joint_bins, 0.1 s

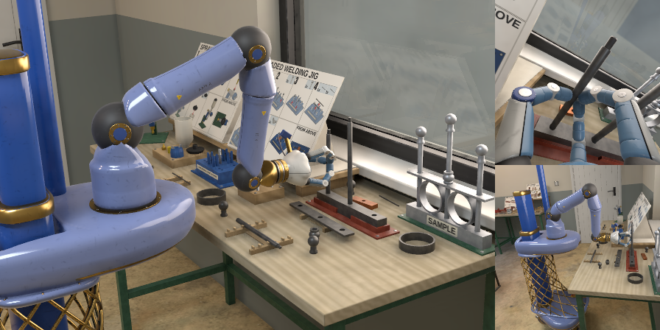R joints 13 58 13 128 -8 -91 80, 618 4 123, 100 3 -6, 3 -100 -3, 7, tips 0 -17 132, 7 6 131, -6 6 131. Torso joints 526. Base. Camera -398 -1481 710, 44 84 -31, 88 -47 -5

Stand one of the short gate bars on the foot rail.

128 128 128 133 128 124 128 55 128 127 128 128 128 128 127 129 128 128 128 128 128
